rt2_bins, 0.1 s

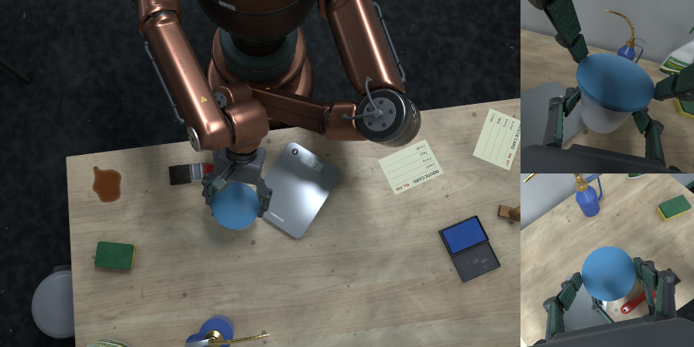R 591 381 167, 45 19 -87, 39 -92 0, 111. L 591 381 96, 68 55 -48, 63 -78 0, 97. Camera 643 500 1159, -14 -12 -98, -60 80 -1

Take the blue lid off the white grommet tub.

0 128 128 128 128 128 128 70 128 128 128 128 128 128 85
